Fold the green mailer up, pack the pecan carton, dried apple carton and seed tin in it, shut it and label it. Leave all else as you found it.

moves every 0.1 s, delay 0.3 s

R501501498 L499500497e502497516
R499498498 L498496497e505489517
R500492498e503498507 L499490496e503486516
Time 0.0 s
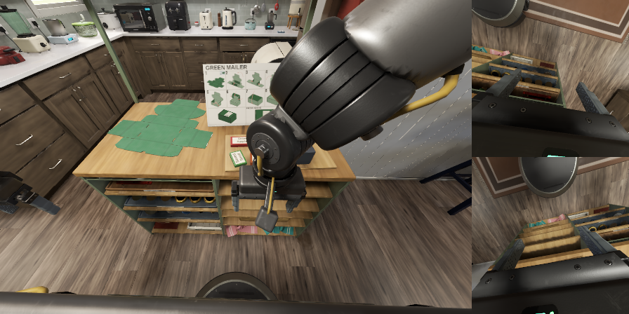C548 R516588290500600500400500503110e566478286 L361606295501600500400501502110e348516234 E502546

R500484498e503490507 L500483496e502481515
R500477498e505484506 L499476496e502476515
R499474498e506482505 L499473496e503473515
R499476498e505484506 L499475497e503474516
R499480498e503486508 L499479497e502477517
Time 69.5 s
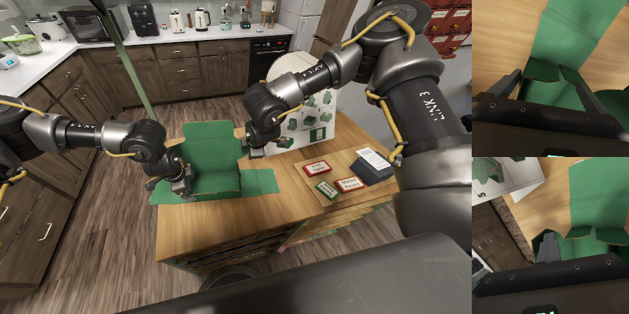C550 R516615357494586550511550414000e570521332 L457636329511596525471479593110e394546301 E489549

R524525481490463485500
R522523486490463486500
R521521492489464486500
R522520496489464485500
R521518499490464486500
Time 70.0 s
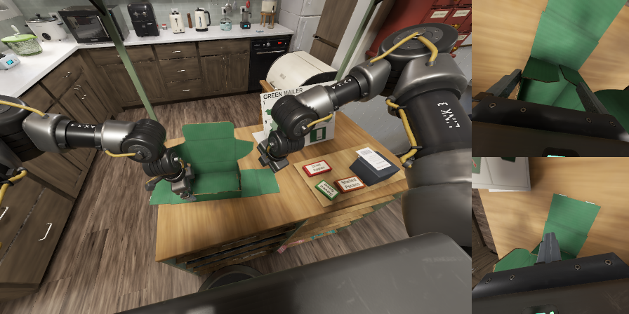C550 R530625346490593534559533426000e588529332 L457636329511596525471479594110e394546301 E489549

R521517501490464486500e492507504
R522517503490463486500e484505506
R522518504490463486500e480512508
R521521504491466486500
R514527503494477491500
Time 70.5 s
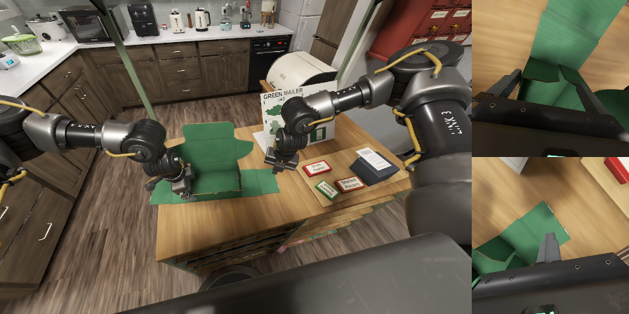C550 R542635344500599512597502476000e594534331 L457636329511596525471479594110e394546301 E489549

R506529502497488495500e486526507
R502520500
hold
R499501500500500500500
hold
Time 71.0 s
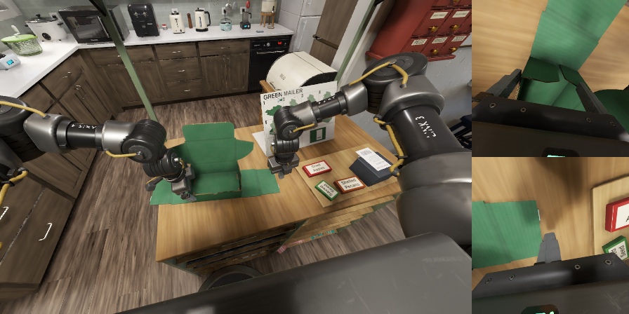C550 R551647346516599502595484526000e588541334 L457636329511596525471479594110e394546301 E489549

hold
hold
hold
R498508502500501499500 L499510499495500500493
R496513503500502499500 L499509501
R495511502
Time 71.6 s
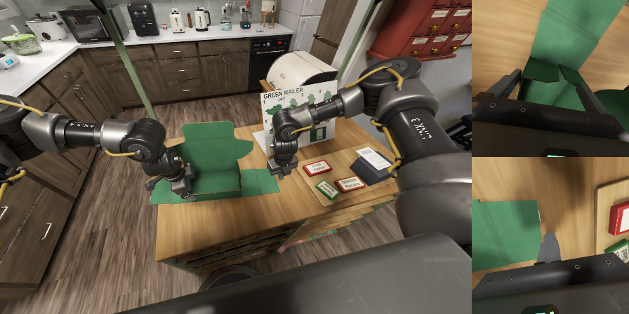C550 R551648345516599502595484527000e588542334 L457635329511596525471479594110e394545301 E489549

R495505500
R494502499
R495502499
R496501500507499502500
R496500500514497504500
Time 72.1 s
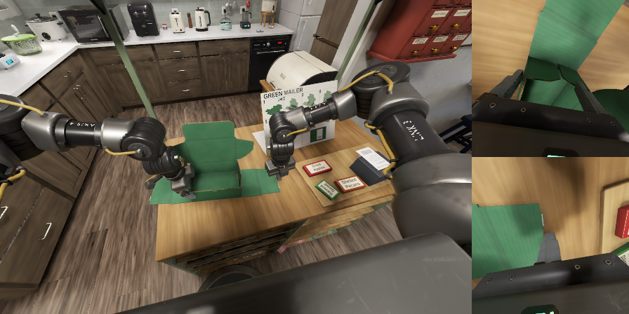C550 R549651346517598502595483525000e585544335 L457635330511596525471479594103e394545301 E489549

R497499500517496505500e511509498 L500510498
R497498500518497506500e513514498
R497499500518497506500
R496499500517498505500
R496499498512504503500
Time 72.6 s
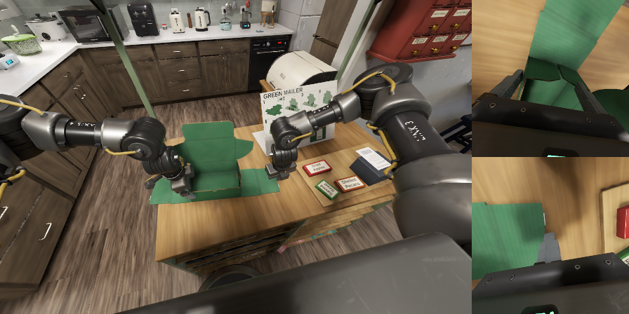C550 R549650346513597519595482526000e588545335 L456635330511596524471480594103e394545301 E489549

R495500498506511501500
R496501497503515500500
R497500498503515502500
R496495498500510507500
R495490499497504513500
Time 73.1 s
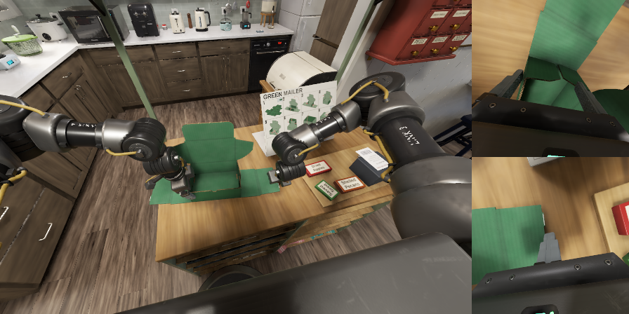C550 R548650346510590541597482516000e586550335 L456636330511596524471479594103e394545301 E489549

R492490500494499523500
R490491500492497532500
R487489500491496539500
R480484500491494545500
R473482500493493546500e549526454
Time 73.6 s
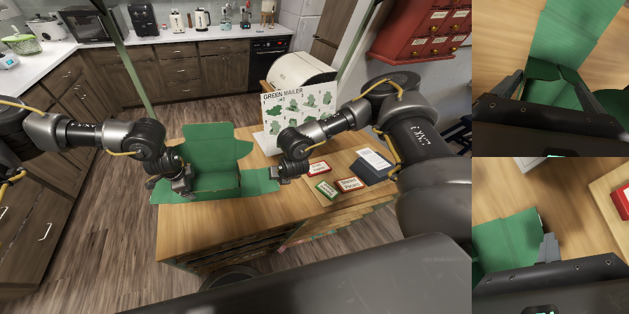C550 R548647346504592539600495502000e599549331 L457636330511596525471479594103e394545301 E489549

R470488497495493540500
R473499495496495530500
R479514495498498517500
R481517496499499507500
R481504496
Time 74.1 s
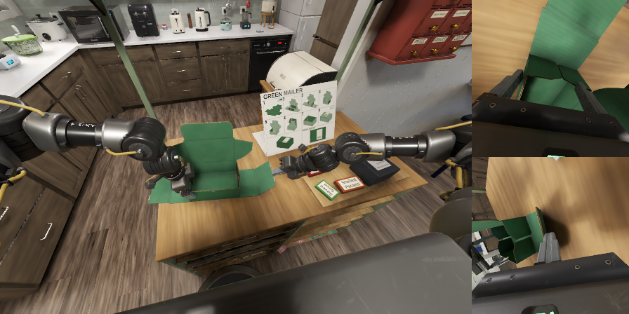C550 R538639346437575522577563506000e636561304 L456635331511596525471479593104e394545301 E489549

R479489498501501498516
R474481501503504496500
R469479504505506496538
R466483506506507496500
R465488507507507496540e465499531
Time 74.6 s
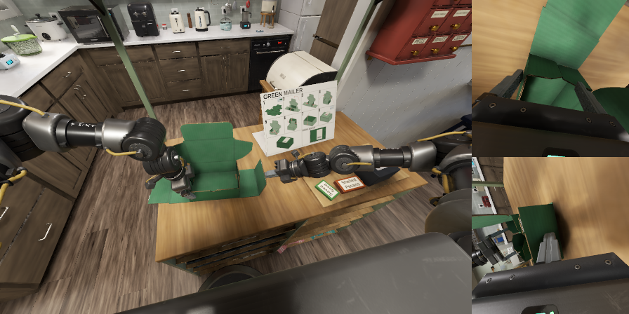C550 R528640344423560519562578506000e633567306 L457635330511596525471479594104e394545301 E489549

R469493506507507496532e465500529
R474496505507507497524e467503524
R479499505506506498500
R481500504504504497500
R480500501503502494500 L499508496
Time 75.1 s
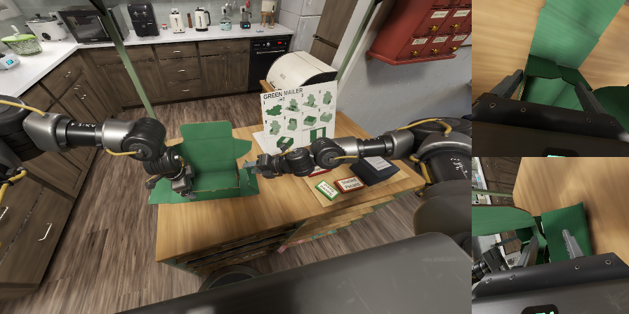C550 R513632346429562533568573507048e622566317 L457636331511596525471479594103e394545301 E489549

R479499499502501490506
R481501497501500485500
R486502498501500484500 L499508496496500499500
R493502500501501489500
R498502500
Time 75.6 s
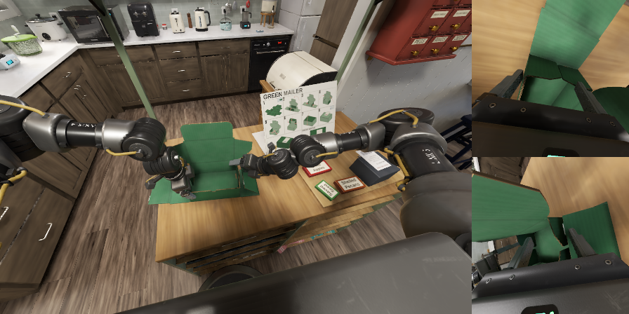C550 R501631348438566544575565508071e606564326 L457636330511596524472480594103e394545301 E489549

R501502499500500499500
hold
hold
R511504498499500496497
R524507496498499493500e508491497 L500510496
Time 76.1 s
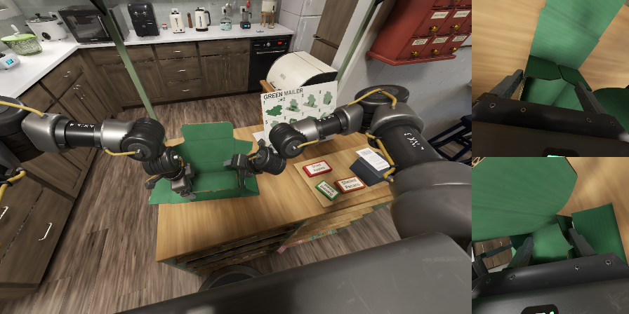C550 R498630348449573545584553509070e592556333 L457636330512596524472480594103e394546300 E489549

R534511492497498489497
R542516488496498485497
R547524486494499482497
R541519489494499482500
R537516487495499481497
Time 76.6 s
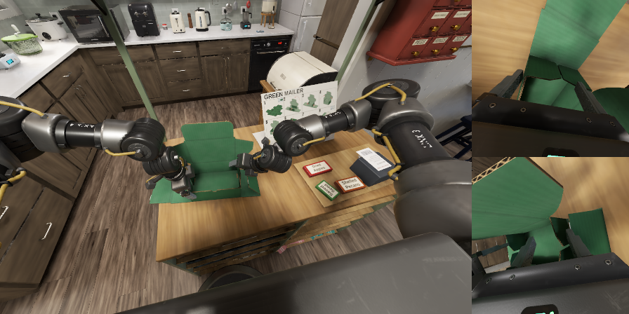C550 R504629347453576544587548511060e595551333 L458636330513596525472479594103e394546301 E489549

R531515486496499481500e478490506 L500499496
R519510490498500487497
R507505496
R502503498499500498497
hold
